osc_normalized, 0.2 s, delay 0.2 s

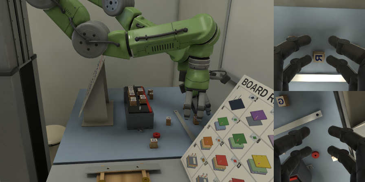R 510 -258 115, 0 0 -100, -34 -94 0, 27, tips 18 -21 146, 18 21 147, -18 21 147, -18 -21 146. L 596 -120 53, 37 0 -93, 0 -100 0, 25, tips 19 21 146, 18 -20 147, -18 -20 146, -18 20 146. Base. Camera 259 -884 434, 11 93 -36, 99 -11 2

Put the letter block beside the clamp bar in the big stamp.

[0.000, 0.000, 0.000, 0.000, 0.000, 0.000, 0.58, 0.000, 0.000, 0.000, 0.000, 0.000, 0.000, 0.000, 0.000, 0.000, 0.000, 0.000, 0.000, 0.000, 0.002, -0.033, 0.001, 0.004, -0.006, 0.56, 0.000, 0.000, 0.000, 0.000, 0.000, 0.000, 0.000, 0.000, 0.000, 0.000, 0.000, 0.000, 0.000, 0.000, 0.000]
